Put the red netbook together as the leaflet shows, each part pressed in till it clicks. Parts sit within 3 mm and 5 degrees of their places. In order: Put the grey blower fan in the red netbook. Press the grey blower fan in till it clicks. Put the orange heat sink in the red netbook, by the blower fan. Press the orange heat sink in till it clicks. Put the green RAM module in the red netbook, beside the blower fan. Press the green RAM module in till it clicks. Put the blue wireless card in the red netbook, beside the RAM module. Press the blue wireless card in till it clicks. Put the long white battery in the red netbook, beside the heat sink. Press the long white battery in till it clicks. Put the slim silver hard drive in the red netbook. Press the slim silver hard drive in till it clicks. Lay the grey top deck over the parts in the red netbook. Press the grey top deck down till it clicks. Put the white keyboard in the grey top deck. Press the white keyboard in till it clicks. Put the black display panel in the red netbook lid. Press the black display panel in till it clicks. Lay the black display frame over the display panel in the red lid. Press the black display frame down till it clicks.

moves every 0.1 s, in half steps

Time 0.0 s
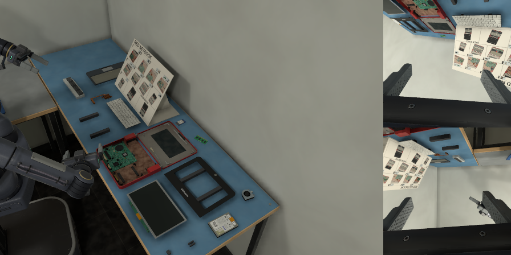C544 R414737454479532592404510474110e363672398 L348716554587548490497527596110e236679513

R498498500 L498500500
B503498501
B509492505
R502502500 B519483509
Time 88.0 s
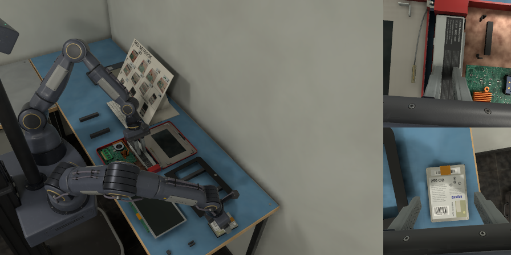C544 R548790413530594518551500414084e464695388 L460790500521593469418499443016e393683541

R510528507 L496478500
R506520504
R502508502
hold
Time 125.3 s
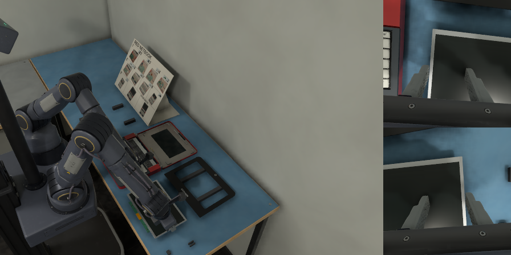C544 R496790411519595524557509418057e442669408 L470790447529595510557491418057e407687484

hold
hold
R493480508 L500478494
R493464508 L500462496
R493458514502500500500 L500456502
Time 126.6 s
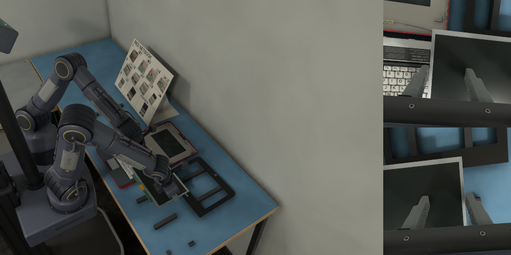C544 R498776437519595524556509418057e432664412 L472776474529595510557491418057e399677504

R499492596e510500551 L506492583e491496562
R499494596 L506494585e491498562
R499496596 L506494585e488498555
R499498594 L506496583e488500549
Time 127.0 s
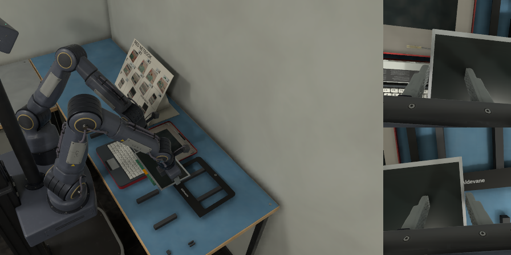C544 R499775456519595524556509418056e434665424 L473775493529595509557491418057e397676516

R499500594 L506500583
R499502596 L506502585
R499504594 L506504583
R499506594 L506506583
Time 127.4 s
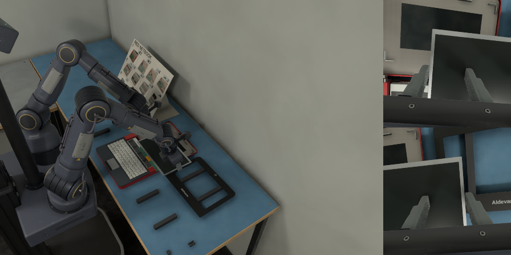C544 R500776476519595524556509418056e436667437 L474776512529595509557491418057e394677526

R499510592 L506510581
R499516592 L506514581
R499522588 L506520577
R498532582 L505532571
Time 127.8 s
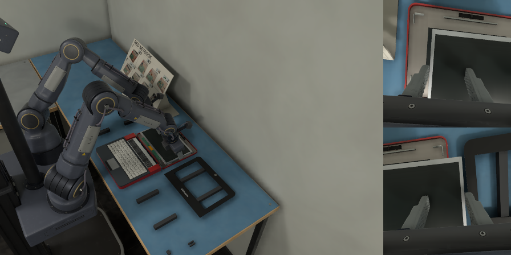C544 R501780494519595524556509418056e439673451 L475780531529595509557491418057e394680536

R496542572 L505542561
R496542548 L503542536
R496534524 L503534512
R495518510 L502518498
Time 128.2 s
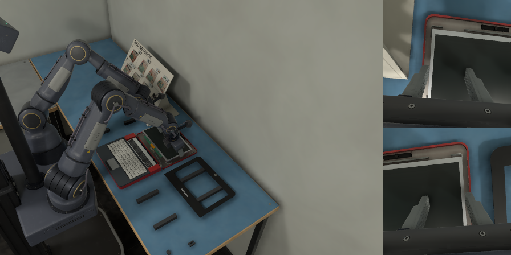C544 R501790504519595524556509418056e442679460 L476789541529595509557491418057e397685540

hold
L500498494
R494496506502498502500
hold
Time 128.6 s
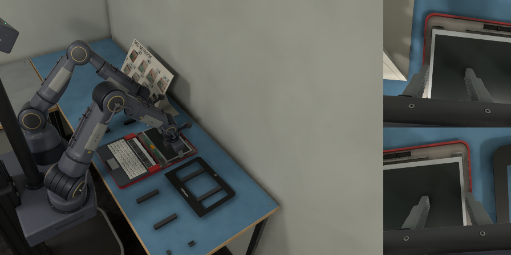C544 R501790504518595524557509418056e443679460 L476790541529595509557491418057e397686540

hold
R501502508504500498500 L508500497500500498500
R505506512 L512504499500500496500
R503506510504500498500 L510506499
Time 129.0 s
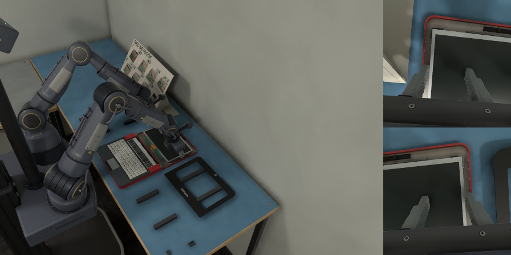C544 R503791505519595525557510418057e444680460 L477791541530595510557491418057e398686540

R497506508 L504506496
R494504506 L500506494
R494504504 L501504492
hold
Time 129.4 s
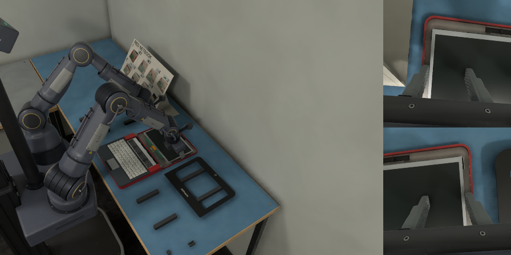C544 R503793505520595525557510418056e445681461 L477793542530595510557491418057e399687540

L500498494
R498496500 L498498498
R500496496 L496498502
R502496494 L494496504
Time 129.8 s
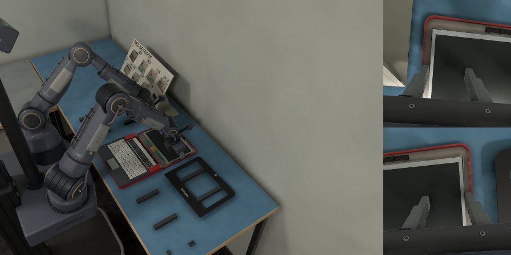C544 R503793505520595526557511419056e445681460 L477793542531595510557490418056e398687541

R502496494 L494496506
R502492496 L496492504
R500488498 L500490496
R493488508 L507492486
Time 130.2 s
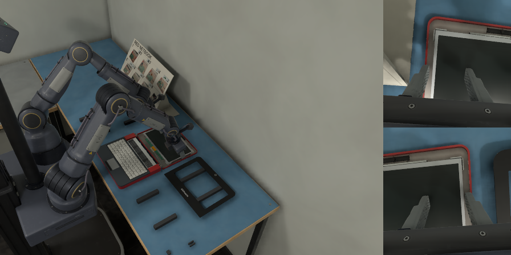C544 R503792505519595526557511419056e445681459 L476792542531595509557490418056e397686541

R485494517 L511496481
R489502511 L507504486
R496506504e497508514 L500508496
R500508500 L500508500
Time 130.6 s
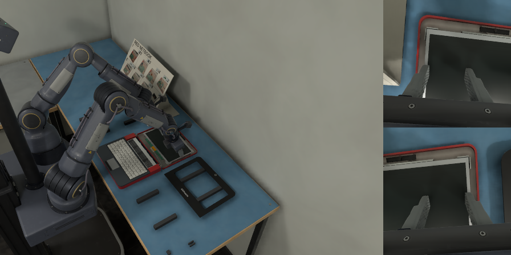C544 R502792507519595526557511419056e443681461 L478792540531595509557490418056e399687539

R500510500 L500510500
R500510500 L500510500
R500514502 L500514500
R500516502 L500516500500500500500
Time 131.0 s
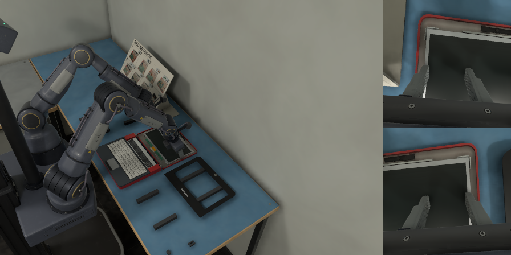C544 R502793507520594526557510418056e444682463 L478793540531595510557490418056e400688539

R500516502 L502516500
R500518502 L502518500
hold
hold
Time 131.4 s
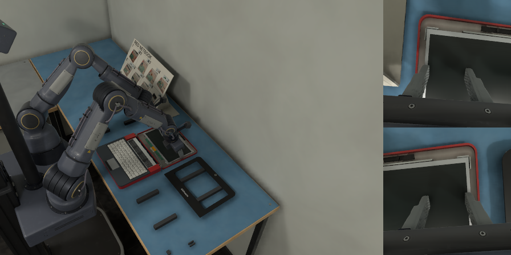C544 R502793507521595525557509418056e443682464 L478793540530595511557492418056e401688538

R500496500 L500496500
R498476498502500504497 L494474498496502498460
R498456494502508500500 L473446492498510498460
R497448486502520498500 L445426484502518498460
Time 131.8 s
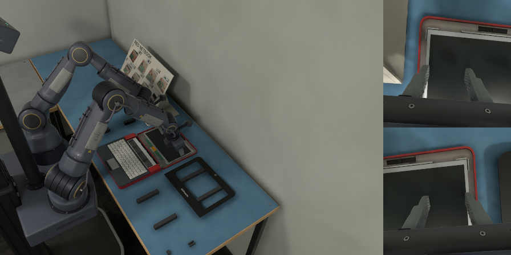C544 R502789507521595524555509417056e440680462 L476788539530595509555491417056e396684539

R500456472500528498500 L428428493504526496500e416450522
R505466460498534498500 L421436506506534498460
R507476456498536498500 L426448522506536498471
R508482450500538500500 L432452529506536498500
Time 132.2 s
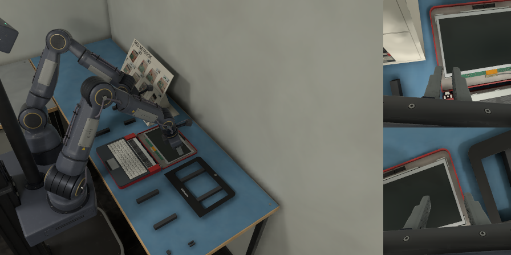C544 R503781499527595518533508406053e433675462 L460774540535594506533494406016e376674544

R508484448500538500500 L433456533508536499500
R506488448500536498500 L435460535506538498500
R506490446498538498500 L437464537504538496500
R506492446498538500500 L439466539504538496500
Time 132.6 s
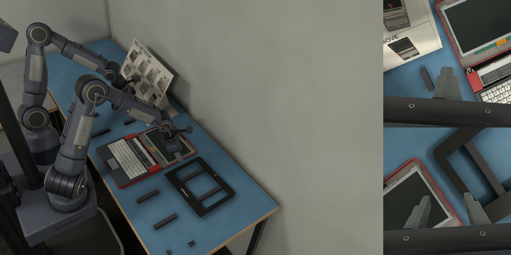C544 R505778488532594510505508400053e428674463 L446765548538593500506498400000e356671547

R506494446500538500500 L437470539504538496500
R506496448500536500500 L439476535502534496500
R506498448498536500500 L452486526500526496500
R506498446498536502500 L471496518500518498500
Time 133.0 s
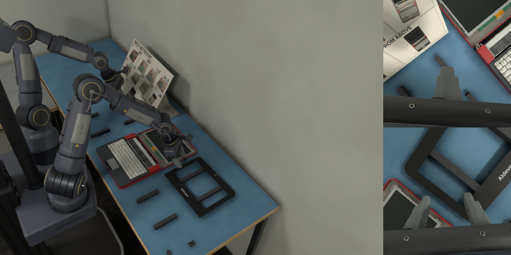C544 R506778476533594500477508403053e425675466 L434760556540591492481499402000e343670546

R506500446498538502500 L485500507500510500500
R504502446496538500500e496522532
R504502444494536500500e497524534
R504502446494536502500
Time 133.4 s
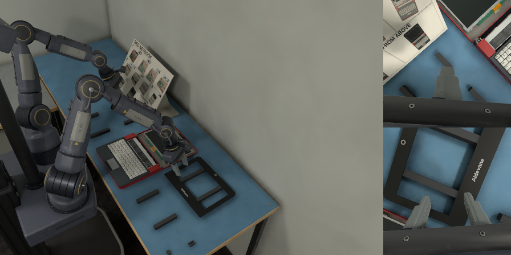C544 R508778465531594488450505413053e424679472 L432760557539591490477499403000e342670546

R504504444494538502500
R504506444494536502500
R504508448496534502500
R504510454496532502500
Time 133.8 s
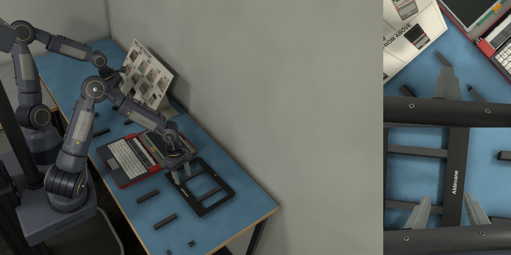C544 R509779453524594477428501430053e428684476 L432760557539591490477499403000e342670546

R505514466498524502500
R504516480500514500500
R501510490500506500500
hold
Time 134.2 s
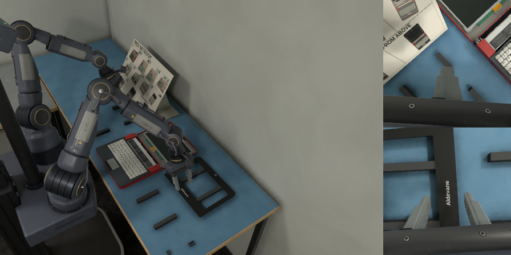C544 R510782448520594473420500440053e431687478 L432760557539591490477499403000e342670546

hold
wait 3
R500500498 L500498496
hold
hold
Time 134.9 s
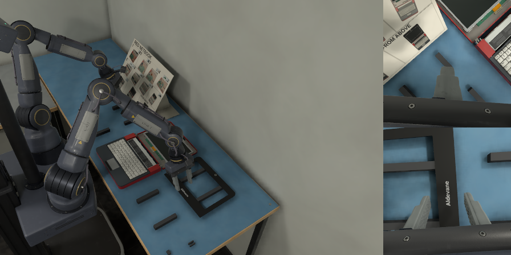C544 R510782448520594473420500440053e432688478 L432760557539591490477499403000e342670546

L498500498
hold
R500500498
R502510494
R503520490500502500500
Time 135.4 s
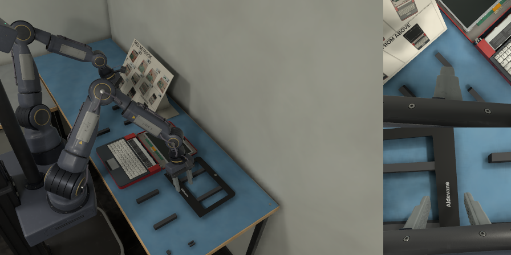C544 R510784448520594473420500440053e432688478 L432760557539591490477499403000e342670546

R505530488
R507536488500502498500
R507530490
R503518492
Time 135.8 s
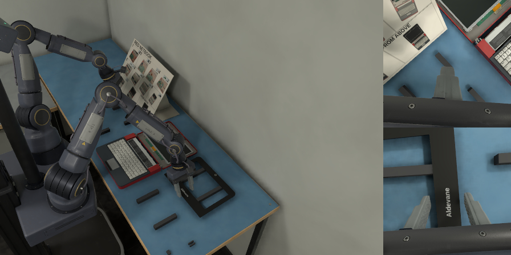C544 R512791446521594472419500441053e437691479 L432760557539591490477499403000e342670546

R500508496
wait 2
R500498498500500500479
hold
R498500498
hold
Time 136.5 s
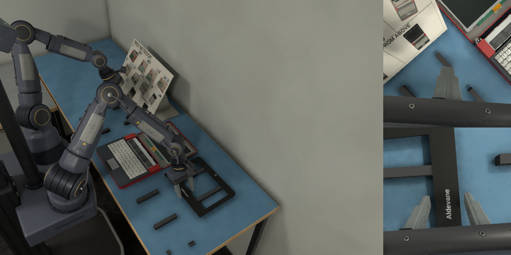C544 R512791446520594472419500441052e438692479 L432760557539591490477499403000e342670546

hold
hold
hold
R500498498500500500493
R500498498500500500504
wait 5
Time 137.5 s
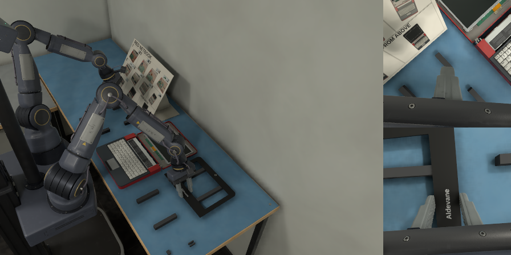C544 R512791446520594472419500441038e438692479 L432760557539591490477499403000e342670546

R498482500
R496466502
R491462509
R487464519
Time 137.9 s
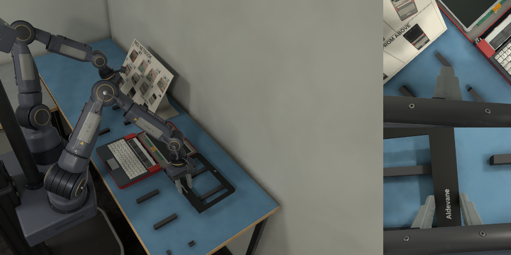C544 R511785447520594472419500441038e434689478 L432760557539591490477499403000e342670546

R473464542
R459464565500502500500e436502527
R450470580e427508533
R445478586e430510529
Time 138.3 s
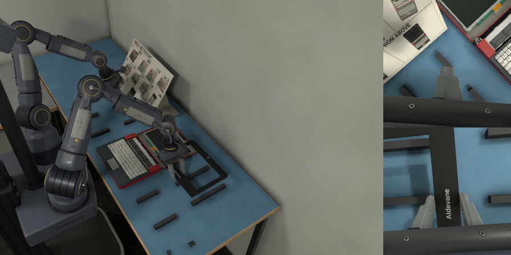C544 R502778462521594472419500442038e421689483 L432760557539591490477499403000e342670546

R443486590e434514527
R443494590500502500500
R445498588
R445502588
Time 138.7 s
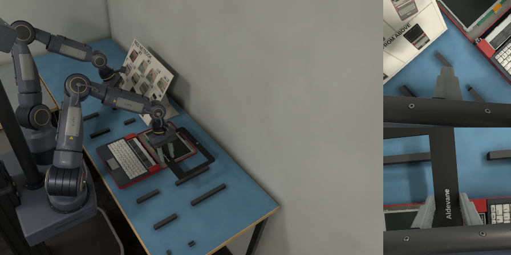C544 R489777483520594471418500443038e407692489 L432760557539591490477499403000e342670546

R445508590
R445514588502502500500
R447522584e464536521
R450530578
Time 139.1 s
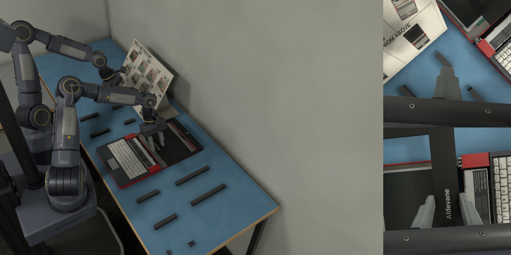C544 R477781502520594471418500443038e397699493 L432760557539591490477499403000e342670546

R462536557
R477534532
R491532515
R496528506
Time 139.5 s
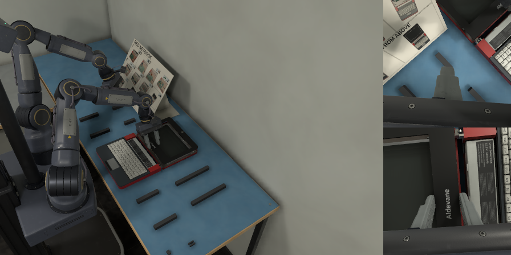C544 R473789509520594472418500443038e394705496 L432760557539591490477499403000e342670546

R498516500500502500500
hold
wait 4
R500498496
hold
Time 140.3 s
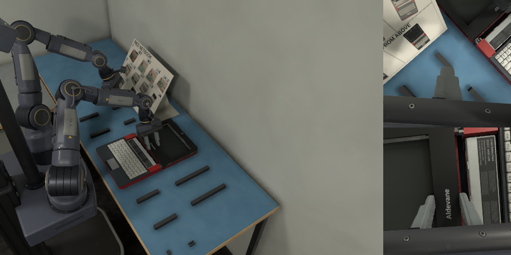C544 R473790509520594471417500444038e395706497 L432760557539591490477499403000e342670546

R500498496
hold
hold
R498502496502498500500
R498508496
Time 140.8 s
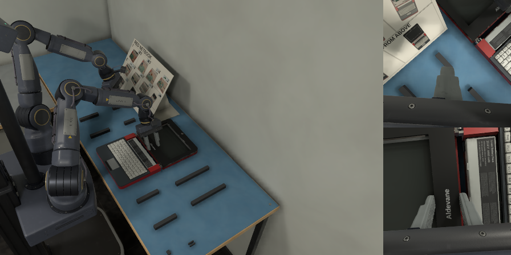C544 R473791509520594472418500443038e395706496 L432760557539591490477499403000e342670546

R500510498
R500512498
R498510498
R498508498
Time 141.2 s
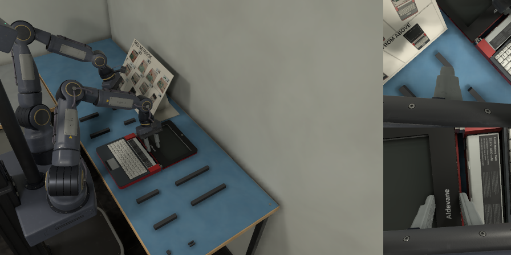C544 R473793509520594472418500443038e395706497 L432760557539591490477499403000e342670546

hold
R500500498500500500510
R500500498500500500507
hold
hold
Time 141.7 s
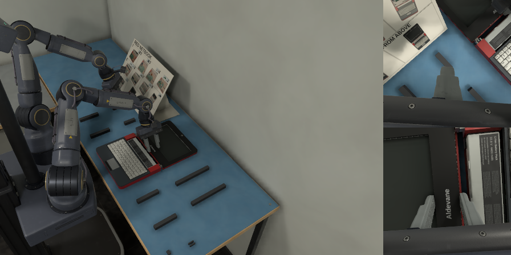C544 R473793509520594472418500443045e395707497 L432760557539591490477499403000e342670546

hold
hold
R498498496 L502498496
R498490496 L512502495502494500500
R500482498 L527506492502486500500
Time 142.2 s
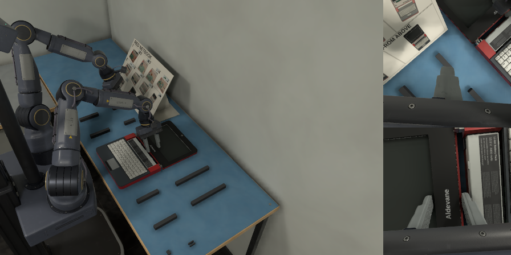C544 R473793509520594472418500443045e395706497 L433760557539591491479500402000e343670546

R502480496 L543510487500476502500
R506482494 L555514484500468502500
R519488489 L557518484502466502500
R531492484e522504504 L557518484502464502500
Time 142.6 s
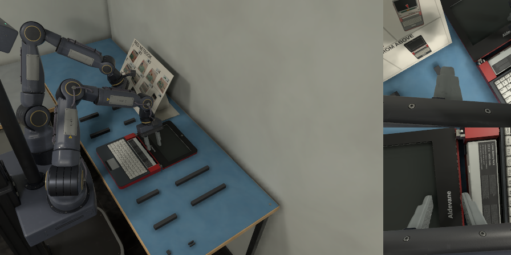C544 R475789508520594472418500443045e396705496 L444764554539592500500500400000e353671548

R544496479 L555520484500462502500
R552498476 L553522486500462502500
R556498474 L551524488500464502500
R554500474 L547526488498464502500
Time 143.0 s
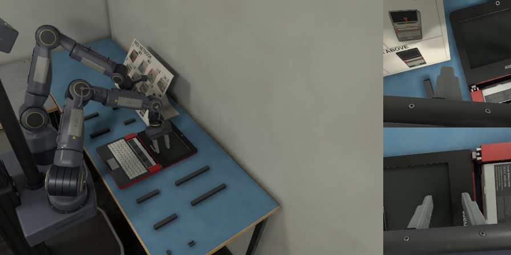C544 R486789504519594472418500443045e405705497 L457769552535593510528500404000e369673546

R556498474 L545530487498462502500
R556498472 L545534487500462504500
R554498474 L541538487500464504500
R552500476 L537542489498464502500
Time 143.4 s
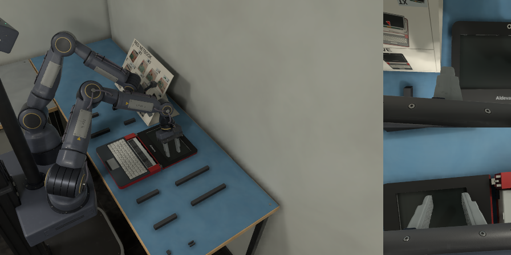C544 R498789498519594472418500443045e416705496 L467777549529594519554500416000e385677541

R544500479 L531550490498466500500
R533500484 L521554494500468502500
R519504489 L510546495500478502500e543528491
R508508495 L502538496498488500500
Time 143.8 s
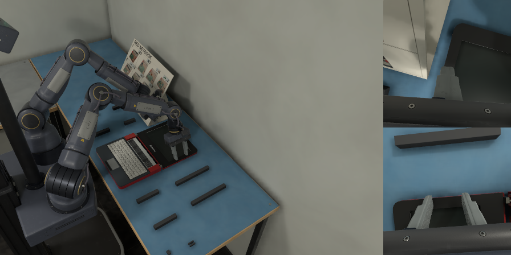C544 R506790495519594472418500443045e423706495 L472788548522595524571501430000e397684536

R502510498 L498526500
R500512498 L498516500500498500500
R498512498 L500510500
R498512498e500514506 L500510498
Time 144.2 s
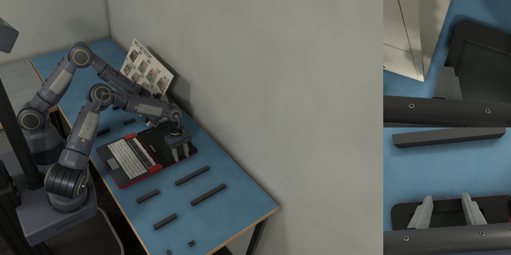C544 R506792495519594472418500443045e424708495 L472793548522595524573500432000e400686536

R498512498 L498512500
R500514498 L500516500
R500518498 L500520500
R500520496 L500522502
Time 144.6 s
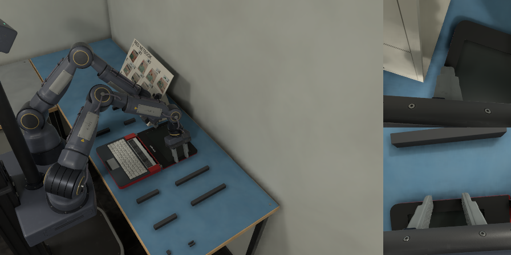C544 R506793494520594472418500443045e424709496 L472793548522594524573500432000e400686536

hold
hold
R500502498 L498508500
R498482498 L496490498500500500540
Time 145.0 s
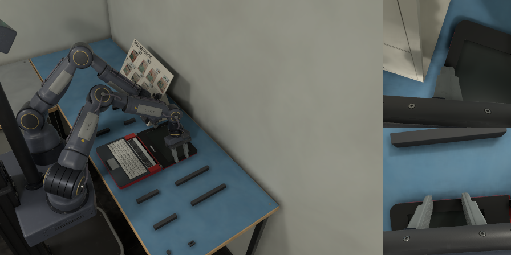C544 R506793494519594472418500443045e424709496 L472793548522595524573500432000e400686536

R495452486 L486466497
R490426469 L472442494
R487422455 L451436488
R490430449 L433442487
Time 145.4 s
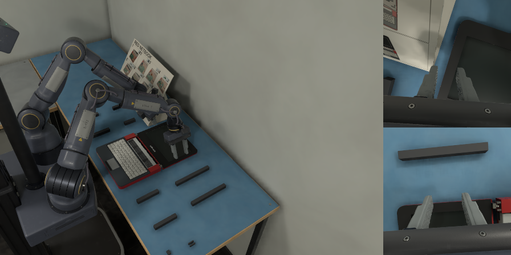C544 R505780489520594472418500443045e420700492 L466783547523594524573500432036e392679535

R491450459e487470483 L431450489
R494468471e491484491 L439456489
R497484486 L453468490
L470480494
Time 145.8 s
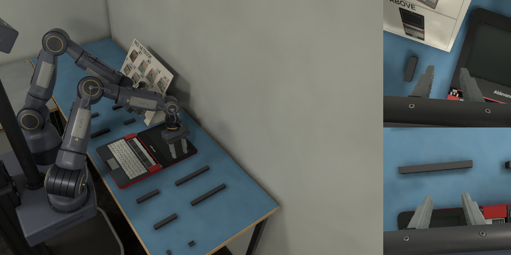C544 R504772482520594472418500443045e418694489 L453774545523594524573499432040e378671534

L486490497
hold
hold
hold
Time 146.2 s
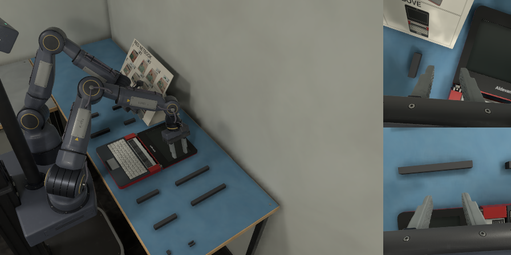C544 R504772482519594472418500443045e418695489 L452773545523595524573500432040e376670534

hold
R498500500
hold
hold
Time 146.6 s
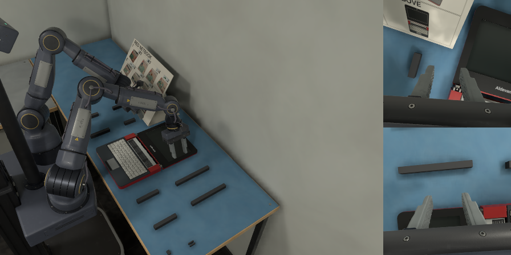C544 R504773483520594472418500443045e418695489 L452773545522595524573500432040e376670534

hold
hold
hold
hold
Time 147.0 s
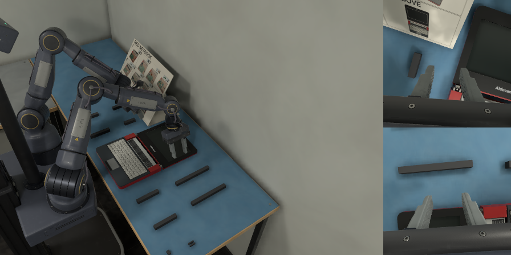C544 R504773483520594472418500443045e418695489 L452773545522595524573500432040e376670534

done
